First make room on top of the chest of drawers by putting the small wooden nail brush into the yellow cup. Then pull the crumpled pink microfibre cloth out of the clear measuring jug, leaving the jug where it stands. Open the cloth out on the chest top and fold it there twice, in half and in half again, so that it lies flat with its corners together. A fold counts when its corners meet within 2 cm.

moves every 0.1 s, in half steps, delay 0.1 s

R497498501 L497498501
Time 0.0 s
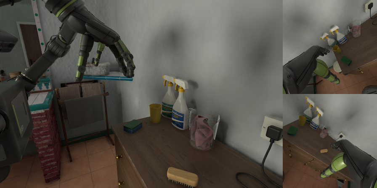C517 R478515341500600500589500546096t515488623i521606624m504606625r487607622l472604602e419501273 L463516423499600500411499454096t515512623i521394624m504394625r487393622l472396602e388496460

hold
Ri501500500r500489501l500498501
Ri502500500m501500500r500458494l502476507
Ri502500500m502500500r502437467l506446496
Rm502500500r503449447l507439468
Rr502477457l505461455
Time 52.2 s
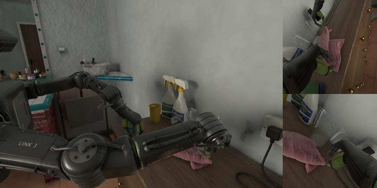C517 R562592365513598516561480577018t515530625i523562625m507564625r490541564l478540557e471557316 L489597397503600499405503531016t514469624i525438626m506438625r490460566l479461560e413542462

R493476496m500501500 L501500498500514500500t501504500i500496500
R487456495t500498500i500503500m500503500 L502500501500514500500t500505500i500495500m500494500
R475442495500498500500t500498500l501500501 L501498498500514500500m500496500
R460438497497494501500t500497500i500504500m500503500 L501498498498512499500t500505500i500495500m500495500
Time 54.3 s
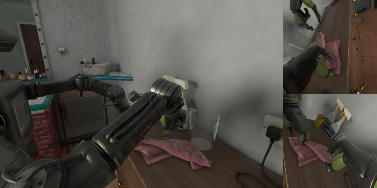C517 R524573368504599510538489592037t514521624i524573625m507573625r490540566l479540559e463553292 L491597396503600498413503550038t515480624i524427626m506427625r490460566l479461560e413546462

L497500501
L499510502500494500500
L500522500500488500500e506502490
L501526498500488500500e502502492
L500522500500490500500
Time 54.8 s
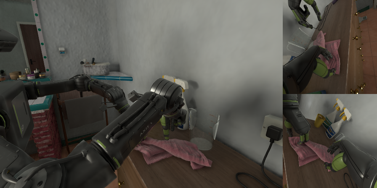C517 R524574368504599510538489592037t514521624i524573625m507573625r490540566l479540559e463553292 L491600396503600499411503546038t515480624i524427626m506427625r490460566l479461560e413546461

L497518501
L497516501
L497510501
hold
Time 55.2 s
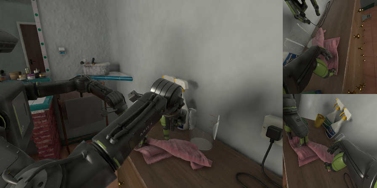C517 R524573368504599510538489592037t514521624i524573625m507573625r490540566l479540559e463553292 L491604396503600499409503542038t515480624i524427626m506427625r490460566l479461560e414547460

hold
Li500501500
Lt501491499i499505499m500504499r500500499l500500499
Lt502482497i499510498m500508498r500500497l500500497
Lt502476494i499512497m499511497l501500497
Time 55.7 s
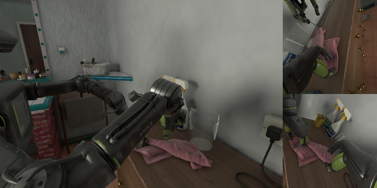C517 R524573368504599510538489592037t514521624i524573625m507573625r490540566l479540559e463553292 L491604396503600499409503542032t515476624i523430625m506429625r490460565l479461559e414548460

Lt502478493i499512497m499512497r500500497
Lt501487496r500500497l501499497
Lt500499500i500504500m500503500
Lt500502502m500501501r500500497
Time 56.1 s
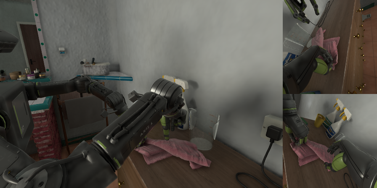C517 R524574368504599510538489592037t514521624i524573625m507573625r490540566l479540559e463553292 L491605395503600499409503542000t517455618i523440623m505441622r490460561l479460555e414548460

Lt500504502r500499497l500500498
Lt500498501i500504500m500503500l500500498
Lt500499500r500499497l500500498
Lt501491496i499507498m500506498l500499499
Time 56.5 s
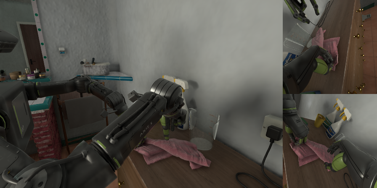C517 R524573368504599510538489592037t514521624i524573625m507573625r490540566l479540559e463553292 L491605395503600499409503542000t516456620i523443624m505443623r490459558l479460553e414548460

Lt501489496i499508498m500507498r500499499l500499499
Lt502485493i498511496m500508497r499499499l500499499
Lt502484493i498512496m500507497l500499499
Lt502487494i498511496m500506498r500499499
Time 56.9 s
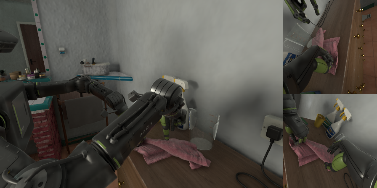C517 R524573368504599510538489592037t514521624i524573625m507573625r490540566l479540559e463553292 L491605395503600499409503542000t517451618i523445624m506449621r490458557l478459551e414548460

Lt502487494i498512496m500506498
Lt502488494m500506498
Lt502487494i497513495
Lt502486493i497514494m499506497
hold
L497496501m499506497
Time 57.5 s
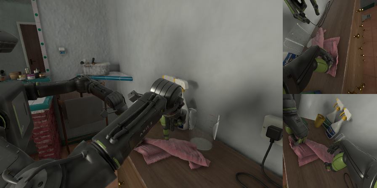C517 R524573368504599510538489592037t514521624i524573625m507573625r490540566l479540559e463553292 L491604396503600499409503542000t516449619i523445625m505452621r490457556l478458551e414548460

L497488501t502486493
L497476501
L497466501
L497464501t499509506i500503501m502496505r500503510l501503509
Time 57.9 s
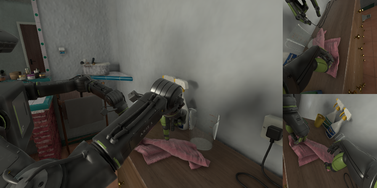C517 R524574368504599510538489592037t514521624i524573625m507573625r490540566l479540559e463553292 L491602396502600499409503542000t516448619i524446625m505452621r490457556l478458551e414547461

L497466501
L497474501t499507505i499505500m501499504
Lt499500500i498508498m500501500l500500502
L497494501t499498499i498509497m500501499r500500497l501500497
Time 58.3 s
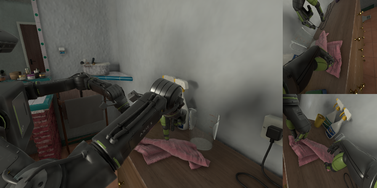C517 R524573368504599510538489592037t514521624i524573625m507573625r490540566l479540559e463553292 L491596395503600499409503542000t517452623i525445627m506452625r490460566l479461560e413544461

Lt498503500i499506498m500498500r500500497l501500497
Lm500498501r500499498l500499498
Lt498502500
Lr500499499l500499499
hold
Lt499501500
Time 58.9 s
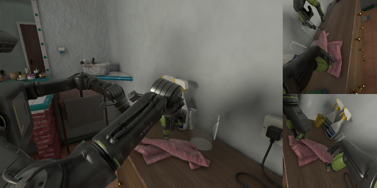C517 R524573368504599510538489592037t514521624i524573625m507573625r490540566l479540559e463553292 L491596395503600499409503542000t517452622i525446626m506452624r490459562l479460556e413544461

Lm499498501r500500499l500500499
hold
L497498501500502500500t499504500i499502499m499496501l500500501
L497498501500504500500t499508501i499499499m500493501r500500502
L497500501500504500500t499515502i501494500m500488502r500501503l500501504
L496500502500504500500t499512502i501495500m500491502r500501503l500501503
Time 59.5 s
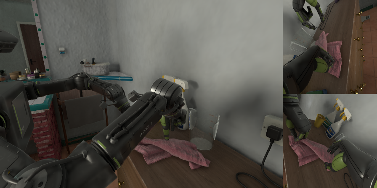C517 R524573368504599510538489592037t514521624i524573625m507573625r490540566l479540559e463553292 L491596395502600499410503544000t516456622i525446626m505448625r491459562l479460557e413544461

L496498502500504500500t499511501i500491500m501491501l500500502
L497498501498506499500i499495500m501495500r500500502l500500501
Lt500506500i499494499m501494499
L497500501501504498500i499496500
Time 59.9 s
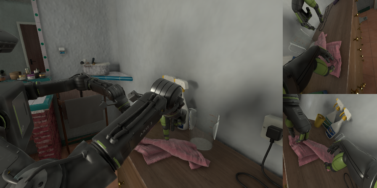C517 R524573368504599510538489592037t514521624i524573625m507573625r490540566l479540559e463553292 L491596395503600498412503547017t515469624i525437626m506437626r491460565l478461560e413545461

L497500501501504498500t500505500i499495500m500495500
L497500501500506500500t500504501i499495500m501495500
L496498502500506500500t500504501i500496500
L496498502500504500500t500504501i500496500m500496500
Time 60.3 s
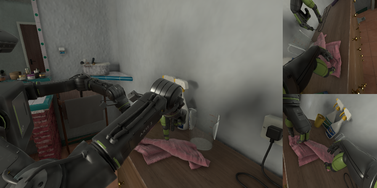C517 R524573368504599510538489592037t514521624i524573625m507573625r490540566l479540559e463553292 L491597395503600499414503550028t515475624i524432626m506431625r491460566l478461560e413545461

L497498501500504500500t500504500i500496500m500496500
L497500501500504500500
L497500501498504499500t500505500i500496500m500496500
L499498502498504499500
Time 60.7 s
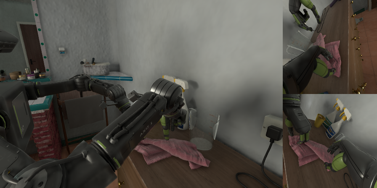C517 R524573368504599510538489592037t514521624i524573625m507573625r490540566l479540559e463553292 L491597396503600498415503553038t515479625i524427626m506427625r491460566l478461560e413547461

L497498501500506500500t500505500i500495500m500495500
hold
L497500501500502500500
L497498501
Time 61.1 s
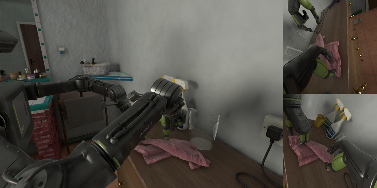C517 R524573368504599510538489592037t514521624i524573625m507573625r490540566l479540559e463553292 L491597396503600498417503555047t515484625i524422626m506422625r491460566l478461560e413547461

hold
hold
L500510504
L500520507
L500524507
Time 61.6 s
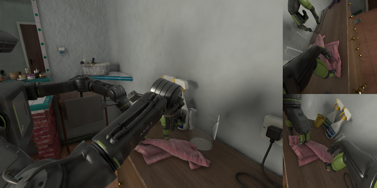C517 R524573368504599510538489592037t514521624i524573625m507573625r490540566l479540559e463553292 L492599396503600498417503556048t515484625i524422626m506422625r491460566l478461560e413549461

L500522507
L500520504
L499516502
hold
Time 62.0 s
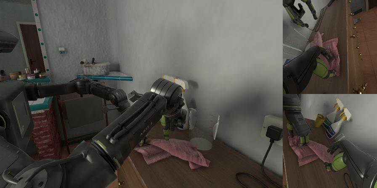C517 R524574368504599510538489592037t514521624i524573625m507573625r490540566l479540559e463553292 L492603397503600498417503556048t515484625i524422626m506422625r491460566l478461560e413551462

L497502501
Lt501500500
Lt501498500i500502500m500502500
Lt501497500i500501500m500501500
Lt501493499i500503499m500503499r499499499l500500499
Lt501488499i499505500m500504499r500500497l501500497
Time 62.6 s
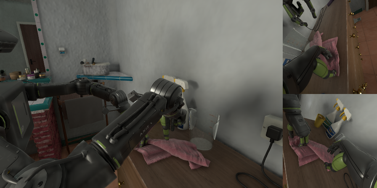C517 R524573368504599510538489592037t514521624i524573625m507573625r490540566l479540559e463553292 L492604397503600498417503556046t515484624i524423626m506423625r491460566l478461560e413552461

Lt501482497i499508499m500508498
Lt501479495i499510498m500510497r500500497
Lt501480495i499511498m500511498r500500497l501500497
L496498500t501492498i500507499m500506499
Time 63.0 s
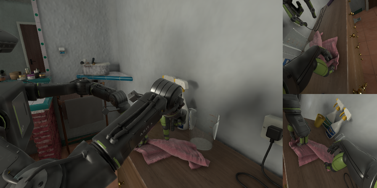C517 R524574368504599510538489592037t514521624i524573625m507573625r490540566l479540559e463553292 L492605397503600498417503556017t516464621i523432624m506432623r490460563l479461557e413552461

Lt500502501i500503500m500502501r500500497
Lt499507503i501500501r500500497l500500498
Lt499507503m500499502l500500498
Lt499506502i500499501m500499501
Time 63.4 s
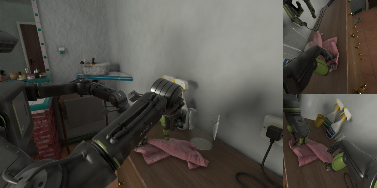C517 R524573368504599510538489592037t514521624i524573625m507573625r490540566l479540559e463553292 L492604397503600498417503556012t516463621i523436624m506436623r491460559l479461554e413552462

Lt500508502i500497501m500497501r500500502l500500502
Lt500510502i500495501m500495501r499499505l500501503
Lt500510502i501494501m500495501r499500505l500500506
Lt500509501l500499504
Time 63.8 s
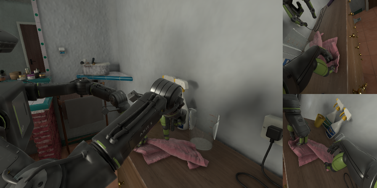C517 R524573368504599510538489592037t514521624i524573625m507573625r490540566l479540559e463553292 L492604397503600498417503556025t515472624i523432625m506431625r490460563l479462556e413552461

Lt500508501i501497500r500500502l500499503
Lt500507501i500498500r500500502
Lt500506501
Lt500497500i500502500m500501500
Lt501490498i499506499m500504499r500499499l501500498
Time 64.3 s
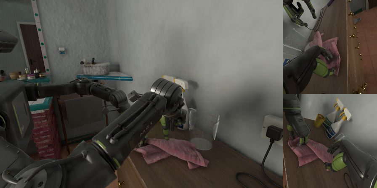C517 R524573368504599510538489592037t514521624i524573625m507573625r490540566l479540559e463553292 L492604397503600498417503556033t515477624i524429626m506430625r490460565l478461559e413552461

Lt501483496i499509498m500507498r500500497
Lt501483496i499508498m500507498l501500497
Lt501485495i499508498m499507497r500500497
Lt501492498m500505499r500500497l500500498
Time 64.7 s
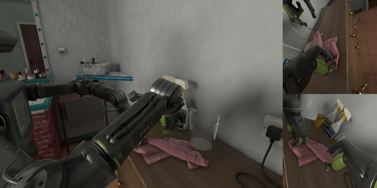C517 R524574368504599510538489592037t514521624i524573625m507573625r490540566l479540559e463553292 L492605397503600498417503556005t516459620i523438624m506438623r490460562l479460557e413552461

Lt501493498i500506499m500505499l500500498
Lt501495499i500505499r500500497l500500498
Lt501490496i499508498m499506498l500499498
Lt501492497i499507498r500499497l500499498
Lt501490496i499508498m500506498l500499498
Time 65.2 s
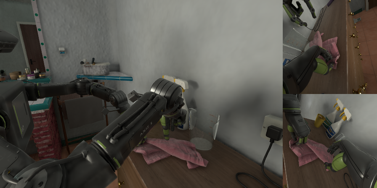C517 R524573368504599510538489592037t514521624i524573625m507573625r490540566l479540559e463553292 L492604397503600498417503556002t516458621i523440624m506441623r490460559l479460554e413552462

Ll500499498
Lt501491497m500505499r500499499
Lt501492498i499507498l500499499
Lt500494499i499506499m500503500r500499499
Lt500497499i500505499r500499499
Lt500499500i500504499m500502500r499499499
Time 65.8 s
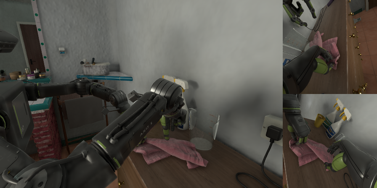C517 R524573368504599510538489592037t514521624i524573625m507573625r490540566l479540559e463553292 L492604397503600498417503556002t516459622i524441625m506442624r490458556l478458551e413552462

Lt499502501i500502500m500501500r499499500
L497502501t499503501m499500500r500499501l501501501
L497504501t499501501r500500503l501501502
Lt500496499i499504499m500503499
Lt501491497i499506498m500505498r500500501
Lt502482493i498510496m500509496
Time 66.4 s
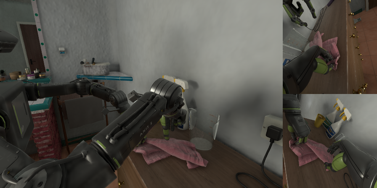C517 R524573368504599510538489592037t514521624i524573625m507573625r490540566l479540559e463553292 L492604397503600498417504556001t515459623i523442625m506443624r490458558l479459553e413552461

Lt503476489i498514495m499512495r500499498l500500499
Lt503476488i498514494m499512494
Lt503476488l500499498
Lt503475488i497514494r500500499
hold
Li497515494m500512494
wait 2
L496496502
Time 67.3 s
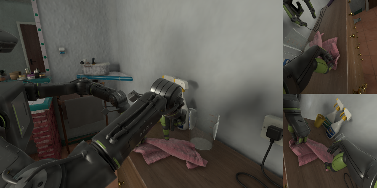C517 R524573368504599510538489592037t514521624i524573625m507573625r490540566l479540559e463553292 L492604397503600498417504556000t515458622i523442625m504444624r490457556l478458551e413552461

L496488502
L496478502
L496468502r500499499e501480498
L495462504e500478500
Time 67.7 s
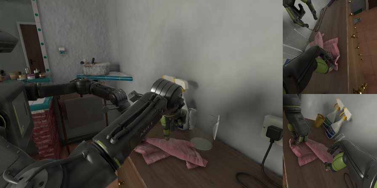C517 R524574368504599510538489592037t514521624i524573625m507573625r490540566l479540559e463553292 L492602397503600498417503556000t515458623i523442625m504445624r490457556l478458551e413551462

L494462506e500480500
L495474504
hold
hold
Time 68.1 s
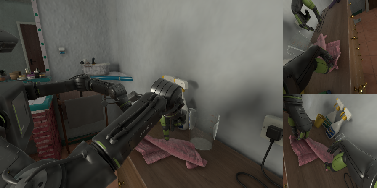C517 R524573368504599510538489592037t514521624i524573625m507573625r490540566l479540559e463553292 L492596398503600498417503556000t515458623i523442625m504445624r490456556l478458551e413547462

hold
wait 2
R486508508498496499500t501499500i500501500m500501500 L491484516
R475522515497490501500t501498500m500502500 L486472531
R470530519497488501500i500501500 L482462547
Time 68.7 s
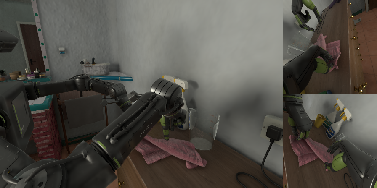C517 R523574369504599510537489592038t515521624i524574625m507573625r490540566l479540559e463554292 L491595399503600498417503556000t515458623i523442625m504445624r490456556l478458551e412546463

R469530521497488501500t500498500i500502500m500502500 L479460551
R467530520497488501500 L478458552
R467532520497486501500t500498500i500502500m500502500 L478458552
R467532520497486501500 L479468551e475486531
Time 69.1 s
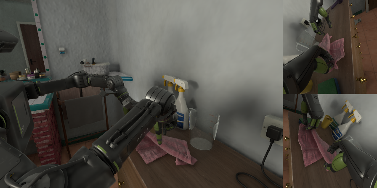C517 R517581373503600508528492596042t515519624i524576625m507576625r490540566l479540559e463556292 L488587409503600498417504556000t515458623i523442625m504445624r490456556l478458551e407543471

R466532522496486500500t500498500i500502500 L483480545e478490526
R467530520496488500500i500501500 L492508525e490504513
R467532520497488501500t500498500i500501500m500501500 L501532503
R470530519497488501500i500501500 L503542490
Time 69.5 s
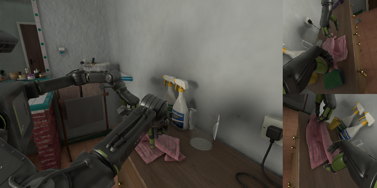C517 R510589377502600505518494598045t515517624i524577625m507577625r490540566l479540559e463559292 L485584418503600498417504555000t515458623i523442625m504445624r490456556l478458551e402542477

R474526517497488501500 L503540490
R484512511 L500522496
L498506499
hold
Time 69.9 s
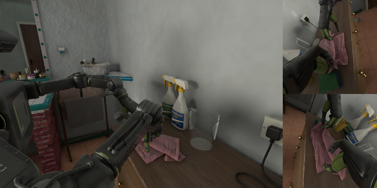C517 R505594380501600504511496599047t515516624i524578625m507578625r490540566l479540559e463561293 L486592416502600498417503556000t515458623i523442625m504445624r490456556l478458551e404546476

hold
hold
R496508500499490502500t500499500i500501500m500501500
R490520501497478501500t500498500i500502500m500502500
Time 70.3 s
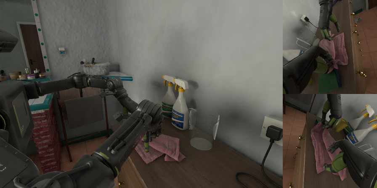C517 R505594380501600504510496599047t515515624i524578625m507578625r490540566l479540559e463561293 L486592416503600498417503556000t515458623i523442625m504445624r490456556l478458551e404546476

R487526502498472499500
R490526501498472499500
R493524500498478499500
R493520500498488499500
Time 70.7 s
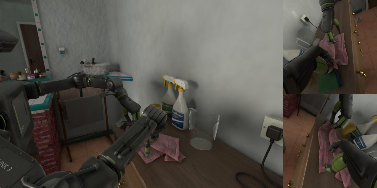C517 R504600380500600503490498600051t515514624i524580625m507580625r490540566l479540559e464564296 L486592416503600498417503556000t515458623i523442625m504445624r490456556l478458551e404546476

R496518500498494499500
R497516501
R497510501500500500500
hold
